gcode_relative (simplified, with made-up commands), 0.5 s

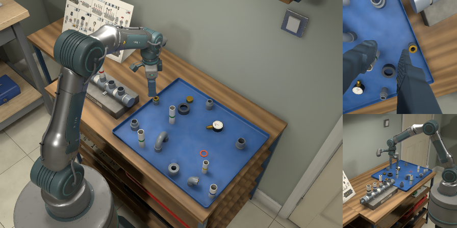R 568 90 174, 0 0 -100, 70 71 0, 39. Base. Camera -138 -607 1209, 48 40 -78, 65 -76 1

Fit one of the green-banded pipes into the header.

G91 G1 X19.9 Y-83.8 Z-39.7 A0.3 B0.0 C-1.2 S39.1
